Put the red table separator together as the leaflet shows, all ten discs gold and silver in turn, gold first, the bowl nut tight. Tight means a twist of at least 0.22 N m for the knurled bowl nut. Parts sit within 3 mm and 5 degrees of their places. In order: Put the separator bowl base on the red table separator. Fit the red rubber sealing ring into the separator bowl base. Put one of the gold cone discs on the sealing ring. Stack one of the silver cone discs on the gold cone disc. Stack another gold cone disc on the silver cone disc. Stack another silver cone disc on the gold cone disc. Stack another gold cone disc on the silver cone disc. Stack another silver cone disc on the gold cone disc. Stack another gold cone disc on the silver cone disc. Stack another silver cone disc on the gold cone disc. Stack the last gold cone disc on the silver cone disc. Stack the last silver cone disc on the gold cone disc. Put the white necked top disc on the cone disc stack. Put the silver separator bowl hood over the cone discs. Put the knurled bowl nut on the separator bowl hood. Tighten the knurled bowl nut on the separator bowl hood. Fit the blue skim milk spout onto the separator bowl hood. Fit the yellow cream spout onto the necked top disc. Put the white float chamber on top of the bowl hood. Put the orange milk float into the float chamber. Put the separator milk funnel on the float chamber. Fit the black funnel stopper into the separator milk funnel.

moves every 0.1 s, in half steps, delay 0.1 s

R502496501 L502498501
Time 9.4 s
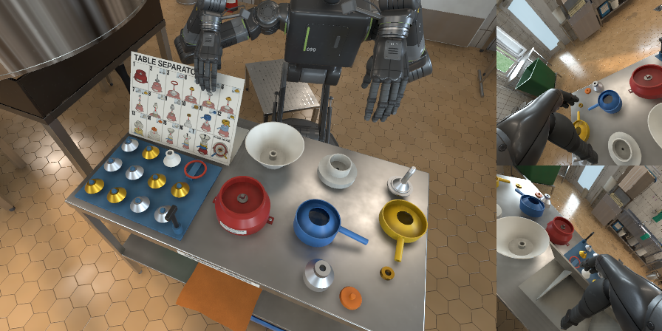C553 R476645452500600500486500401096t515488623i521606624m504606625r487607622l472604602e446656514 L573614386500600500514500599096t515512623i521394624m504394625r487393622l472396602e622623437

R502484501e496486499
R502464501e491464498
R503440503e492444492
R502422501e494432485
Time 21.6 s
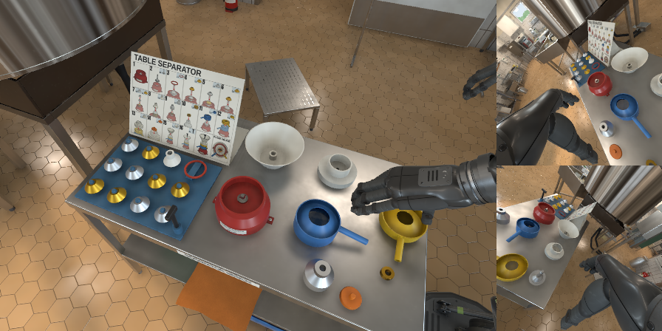C553 R654617389500600500408500539096t515488623i521606624m504606625r487607622l472604602e719629405 L565614312500600500592500461096t515512623i521394624m504394625r487393622l472396602e602623253

B500555500
B500550500
B500544500
B500537500
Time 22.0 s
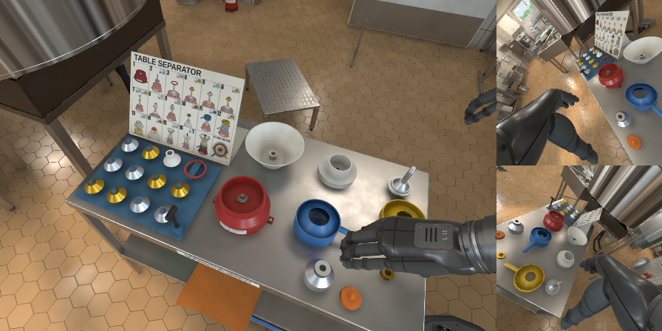C553 R644617365500600500408500540096t515488623i521606624m504606625r487607622l472604602e710629383 L554614288500600500592500461096t515512623i521394624m504394625r487393622l472396602e592623230

B500531500
B500523500
B500516500
B500508500
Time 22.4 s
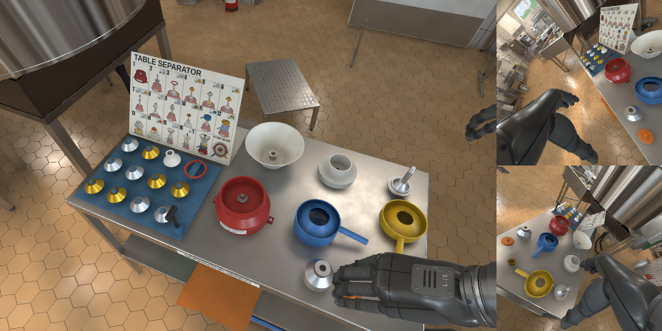C553 R639617353500600500408500540096t515488623i521606624m504606625r487607622l472604602e704629370 L549614276500600500592500461096t515512623i521394624m504394625r487393622l472396602e587623218

B500503498
B500504493
B500509486
B500515479
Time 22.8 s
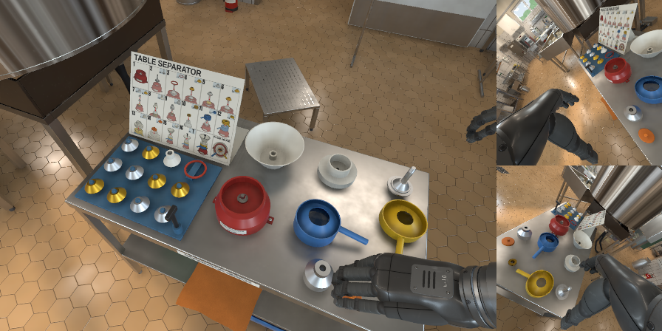C553 R640618353500600499409500541096t515488623i521606624m504606625r487607622l472604602e704629367 L550614278500600499591500459096t515512623i521394624m504394625r487393622l472396602e586623216

B501520473
B501524467
B501528460
B501532454
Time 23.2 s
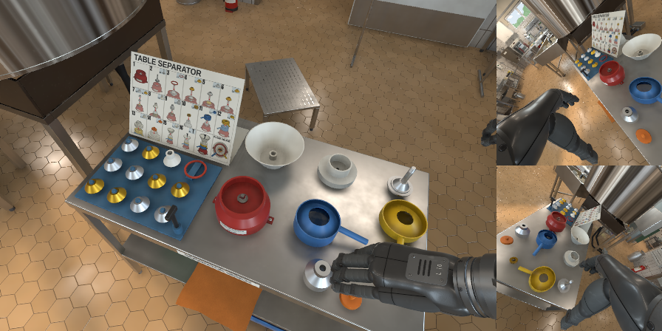C553 R647617348500600500413500549096t515488623i521606624m504606625r487607622l472604602e711629359 L550614281500600500587500452096t515512623i521394624m504394625r487393622l472396602e581623217

B502536448
B502540443
B502543439
B503547433
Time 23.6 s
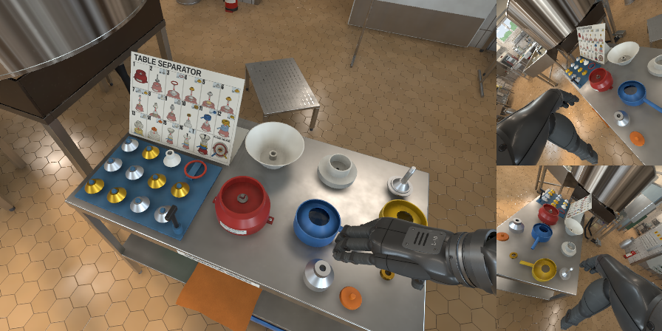C553 R660618341500600500422500562096t515488623i521606624m504606625r487607622l472604602e724629342 L553614290500600499578500438096t515512623i521394624m504394625r487393622l472396602e574623222

B504549429
B504551427
B503554424
B504556420
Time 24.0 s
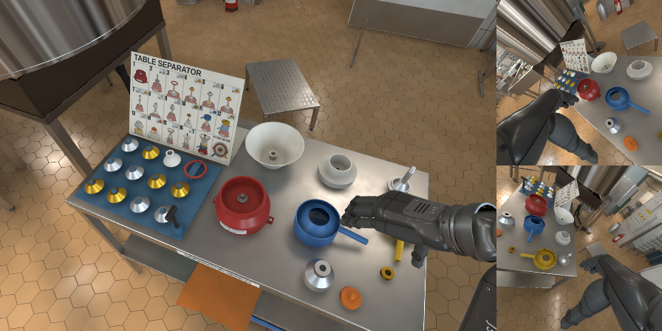C553 R674618327500600499437500578096t515488623i521606624m504606625r487607622l472604602e737629315 L559614301500600499563500422096t515512623i521394624m504394625r487393622l472396602e565623229

B504557418
B504558417
B505559415
B505558417
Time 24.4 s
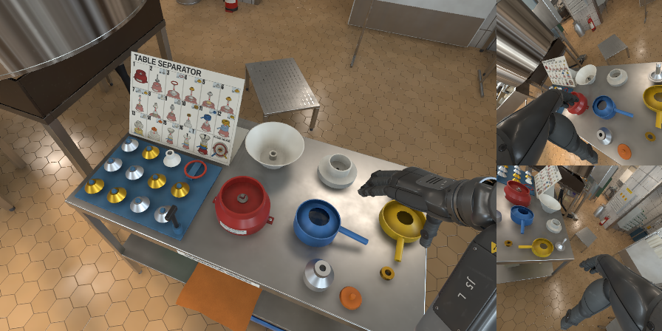C553 R686617308500600500459500591096t515488623i521606624m504606625r487607622l472604602e744629280 L568614311500600500542500409096t515512623i521394624m504394625r487393622l472396602e556623240

B505559416
B504559416
B504557418
B504555421
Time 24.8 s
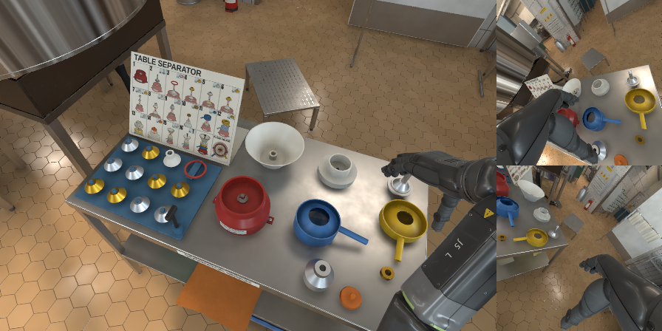C553 R694618286500600500483500599096t515488623i521606624m504606625r487607622l472604602e743629245 L580614319500600500517500402096t515512623i521394624m504394625r487393622l472396602e551623254

B504554423
B504553424
B504550429
B503546434
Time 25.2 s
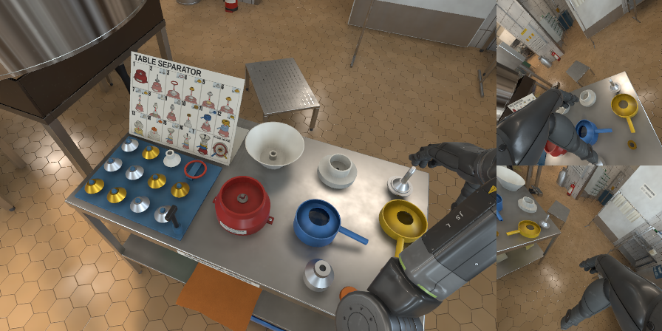C553 R695617265500600500506500600096t515488623i521606624m504606625r487607622l472604602e733629213 L592614323500600500494500400096t515512623i521394624m504394625r487393622l472396602e549623267

B502543438
B502540443
B502537447
B501532454
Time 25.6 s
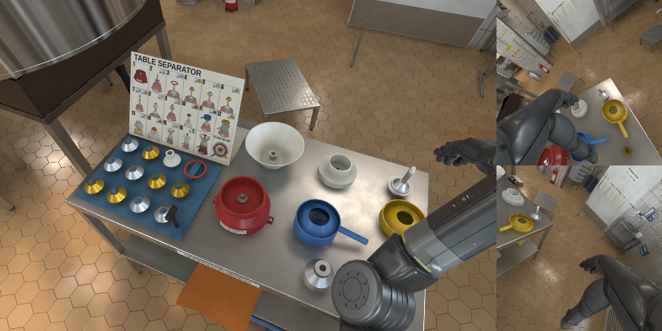C553 R693617248500600500524500597096t515488623i521606624m504606625r487607622l472604602e720629189 L603614324499600500476500403096t515512623i521394624m504394625r487393622l472396602e549623277

B501528460
B501524466
B501519472
B500515479
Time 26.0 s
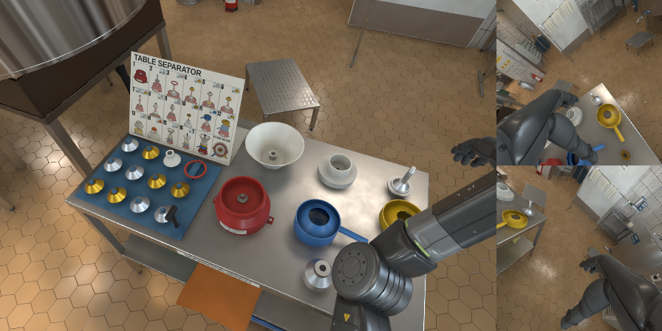C553 R690617238500600500536500593096t515488623i521606624m504606625r487607622l472604602e709629175 L609614324500600500465500406096t515512623i521394624m504394625r487393622l472396602e551623284

B500510485
B500505492
hold
hold
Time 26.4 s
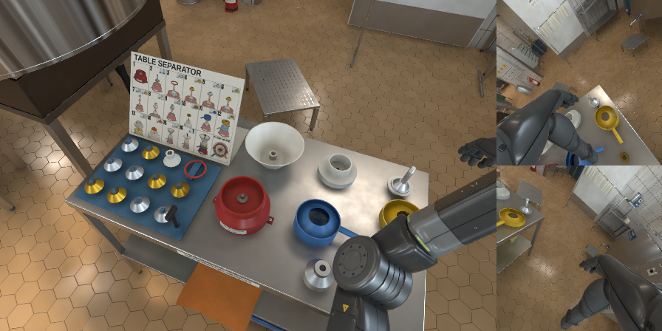C553 R689617235500600500539500592096t515488623i521606624m504606625r487607622l472604602e705629170 L611614324500600500461500408096t515512623i521394624m504394625r487393622l472396602e552623287

hold
hold
hold
E492499
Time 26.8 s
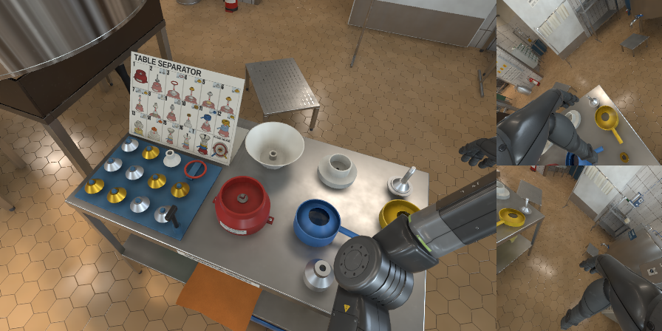C553 R689617235500600500539500592096t515488623i521606624m504606625r487607622l472604602e705629170 L612614324499600500461500408096t515512623i521394624m504394625r487393622l472396602e552623287

E469497
E436494
E403492
E379490
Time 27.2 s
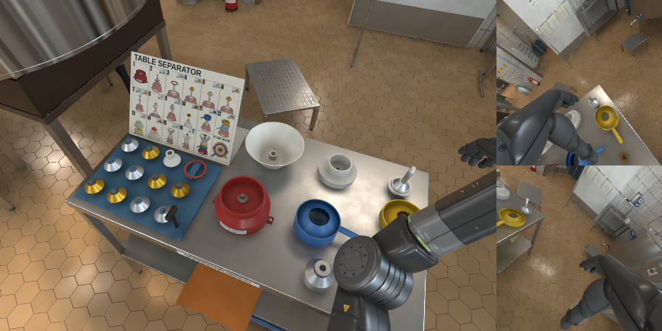C553 R689617235500600500539500592096t515488623i521606624m504606625r487607622l472604602e705629170 L612614324500600500461500408096t515512623i521394624m504394625r487393622l472396602e552623287

E371490
E380490
E404492
E440495
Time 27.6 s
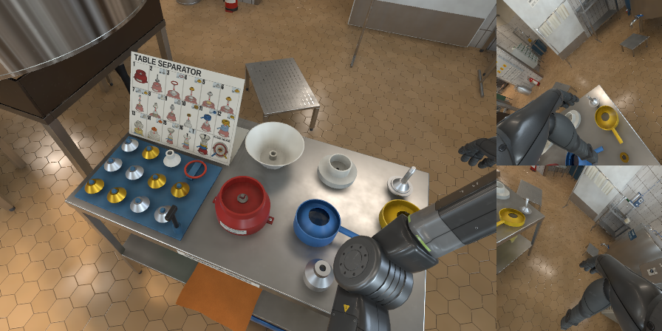C553 R689617235500600500539500592096t515488623i521606624m504606625r487607622l472604602e705629170 L612614324500600500461500408096t515512623i521394624m504394625r487393622l472396602e552623287

hold
hold
hold
hold
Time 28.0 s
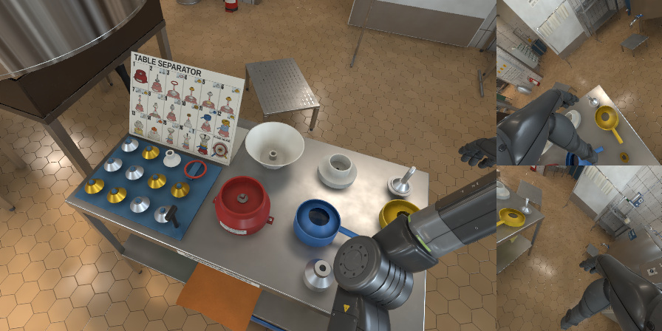C553 R689617235500600500539500592096t515488623i521606624m504606625r487607622l472604602e705629170 L612614324500600500461500408096t515512623i521394624m504394625r487393622l472396602e552623287

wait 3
B501503500
B502510500
B503518500
B505526500
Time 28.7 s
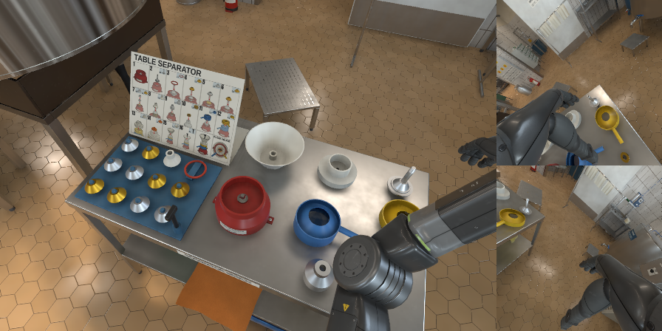C553 R688618235499600500539500592096t515488623i521606624m504606625r487607622l472604602e703629172 L611613324499600500461500408096t515512623i521394624m504394625r487393622l472396602e550623288

B506533500
B507539499
B509545499
B510551499
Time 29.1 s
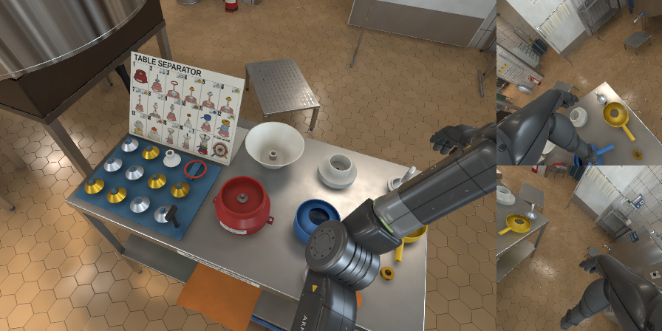C553 R676617244500600500539500592096t515488623i521606624m504606625r487607622l472604602e692629179 L598614333500600500461500408096t515512623i521394624m504394625r487393622l472396602e538624296

B511556500
B512561500
B512563500
B513567499
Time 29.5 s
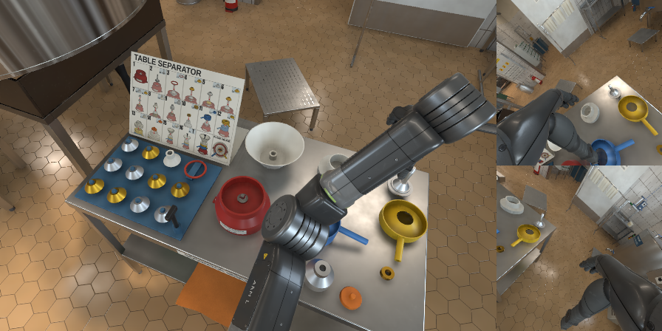C553 R656617257500600500539500592096t515488623i521606624m504606625r487607622l472604602e671629193 L578614346499600500461500408096t515512623i521394624m504394625r487393622l472396602e518623310

B513568499
B513570499
B513570500
B513569500
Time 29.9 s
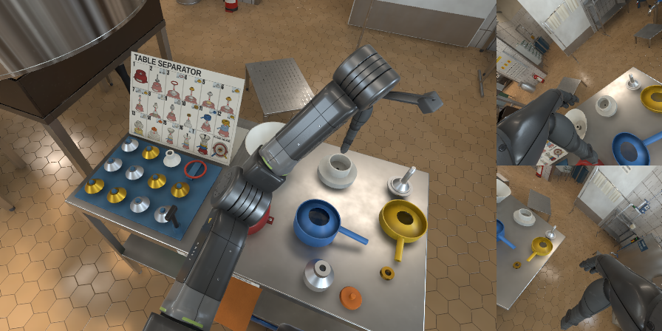C553 R631618274500600500540500592096t515488623i521606624m504606625r487607622l472604602e646629209 L554614363499600500461500408096t515512623i521394624m504394625r487393622l472396602e494623326

B513568500
B513564499
B512562499
L499498498 B511558500
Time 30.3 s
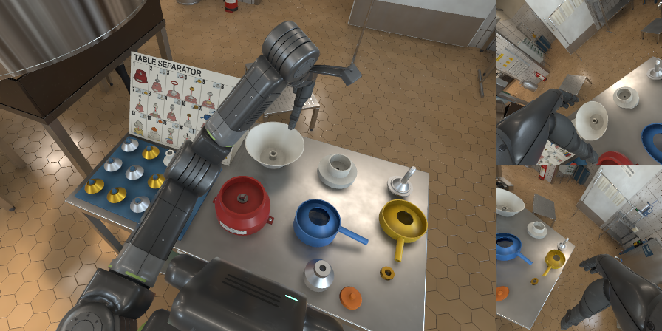C553 R608617289500600500540500592096t515488623i521606624m504606625r487607622l472604602e621629226 L531614378500600500461500408096t515512623i521394624m504394625r487393622l472396602e469623343

B510553500
B509548499
B508541499
B507535500
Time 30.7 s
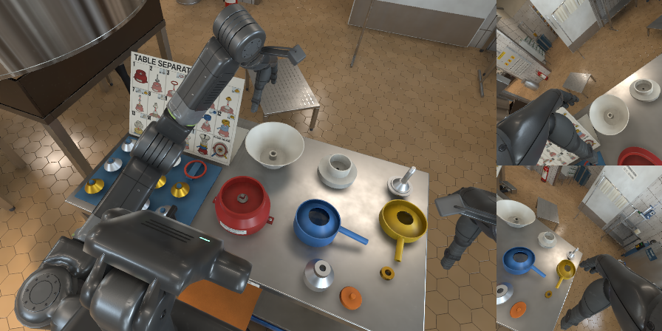C553 R588617303500600500540500592096t515488623i521606624m504606625r487607622l472604602e601629239 L511614392500600500461500408096t515512623i521394624m504394625r487393622l472396602e449623357

B506528500
B504521500
B502514500
hold
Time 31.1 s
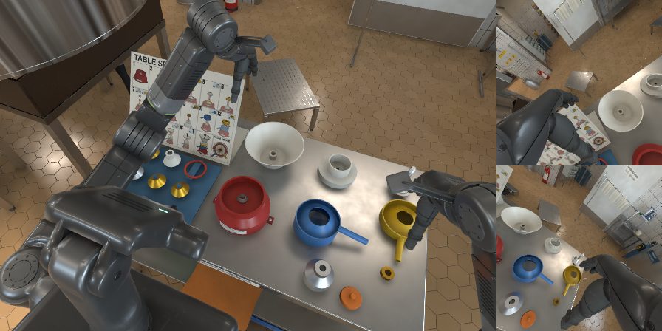C553 R576617311500600500540500592096t515488623i521606624m504606625r487607622l472604602e591629246 L499614400500600500460500408096t515512623i521394624m504394625r487393622l472396602e439623364

hold
hold
hold
hold
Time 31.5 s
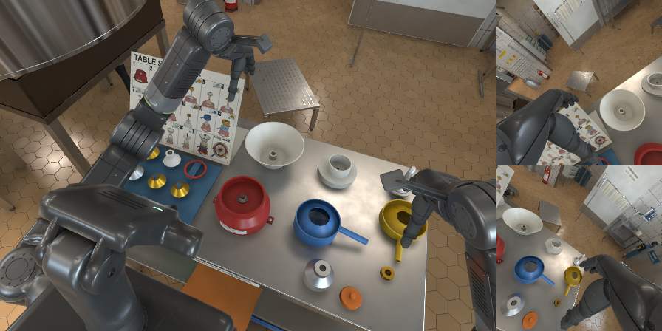C553 R574617311500600500540500592096t515488623i521606624m504606625r487607622l472604602e589629247 L498613401499600500460500408096t515512623i521394624m504394625r487393622l472396602e437623365

hold
hold
hold
hold
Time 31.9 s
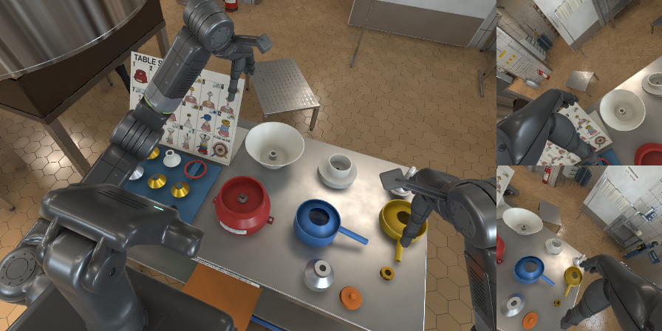C553 R574617312500600500540500592096t515488623i521606624m504606625r487607622l472604602e589629247 L497614401500600500460500408096t515512623i521394624m504394625r487393622l472396602e437623365

hold
Ri501500500r500494501l500499500 L496498500
Ri502500500m501500500r500467498l502482507
Ri502500500m502500500r502439474l505451500
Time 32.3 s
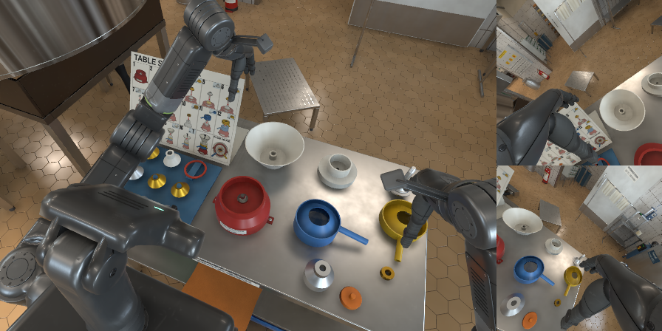C553 R574617312500600500540500592096t515488623i521606624m504606625r487606622l472604602e589629247 L497614401499600500460500408096t515512623i521394624m504394625r487393622l472396602e437623365

Rr502447453l507439474
Ri501500500r504473453l505459452
Rl503486463
Rr500499492l500500483
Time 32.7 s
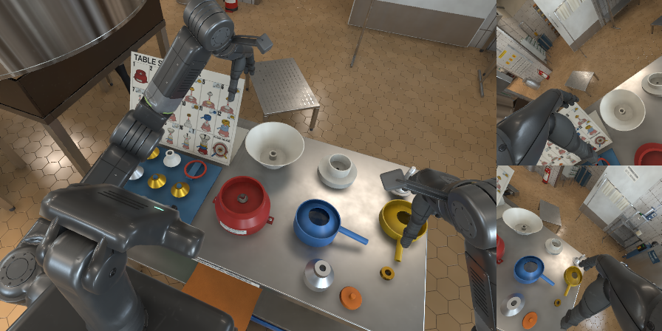C553 R574617312500600500540500592096t515488623i523606624m506606625r490541578l478538578e589629247 L497614401500600500460500408096t515512623i521394624m504394625r487393622l472396602e437623365

Rr500500498
R502502506t500505501i500492501m500495500r500500496l501501497 L488502497500502500500e485502506
R513514521500502500500t500510501i500486501m500489500e501500491 L466512491500506500500e456508519
R526528541500506500500t500511501i500486500m500488500e500498485 L439524485499510498500e419520530
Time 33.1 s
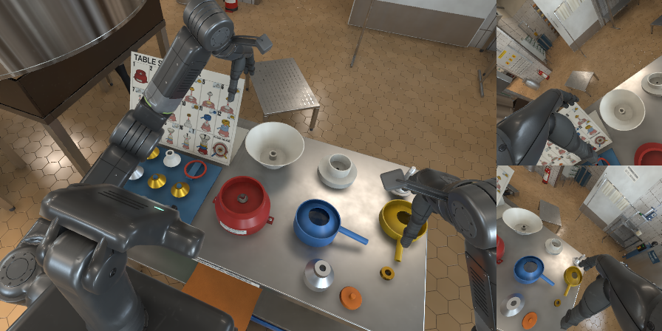C553 R574618312500600500540500592096t515488623i524605624m506606625r490540569l478538561e589629247 L497614401499600500460500408096t515512623i521394624m504394625r487393622l472396602e436623365

R539538557500510500500t500513500i500489500m500488500e501500491 L416536477499514498500e396530531
R550546568502510499500t500512500i500488500m500488500e501510506 L401544472500516500500e380538525
R555552572502510499500t500512500i500487500m500488500e502516519 L396548470500518500500e369532514
R555554572501510497500t500513500i500488500m501488500 L397548468498518501500e360524503
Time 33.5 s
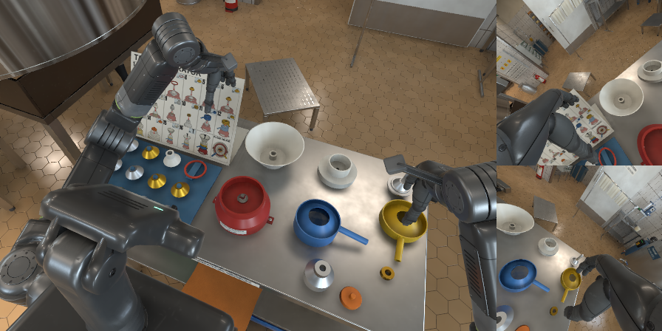C553 R583626324499600500545501589066t515505624i524585625m506588625r490540566l479539560e589630246 L481621397500600501452501412096t515512623i521394624m504394625r487393622l472396602e415630372

R555554572501512497500t500511500i500489500m501488500 L397548468498520501500e354514488
R555552572502512499500t500510500i500495500m500489500 L398546469498520501500e349506473
R555552572502510499500t500508500i500496500m500495500 L395546468497518499500e355510460
R555554572501510497500t500503500m500496500 L395548468497518499500e370526451
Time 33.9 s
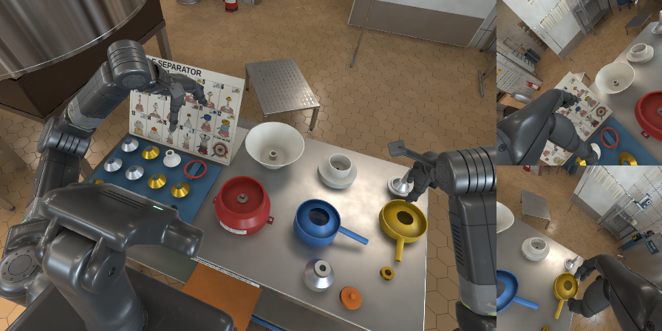C553 R595638339499600500552501585037t515519624i524571625m507573625r490540566l479539560e589633253 L460632391500600501440501420096t515512623i521394624m504394625r487393622l472396602e384633370

R555552572501510497500t500499500i500499500m500499500 L398548469497518499500e382534442
R555552572502512499500t500504499i500497499m500496499l500500499 L399546471498518501500
R555554574502512499500t500501500i500501500m500499500l499500500 L396546470500518500500
R555552572501510497500t500503500i500499500m500499500l500500499 L400544469500518500500
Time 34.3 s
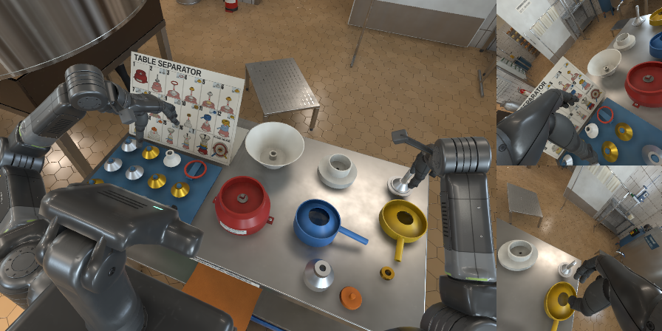C553 R606648352499600499557501582032t515522624i524569625m506570625r490540566l479539560e587636265 L441641386500600500431500427096t515512623i521394624m504394625r487393622l472396602e358639357

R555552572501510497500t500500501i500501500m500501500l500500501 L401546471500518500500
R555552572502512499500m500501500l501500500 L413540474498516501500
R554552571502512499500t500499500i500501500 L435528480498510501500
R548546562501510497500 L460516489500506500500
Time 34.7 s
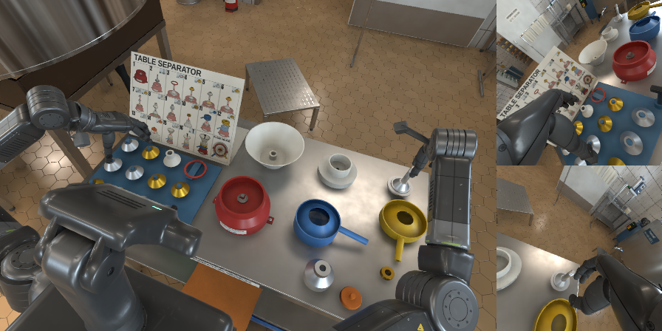C553 R619661370499600499564501577029t515525625i524569625m507569625r490540566l479539560e582638280 L418652379500600500422500438096t515512623i521394624m504394625r487393622l472396602e335637333

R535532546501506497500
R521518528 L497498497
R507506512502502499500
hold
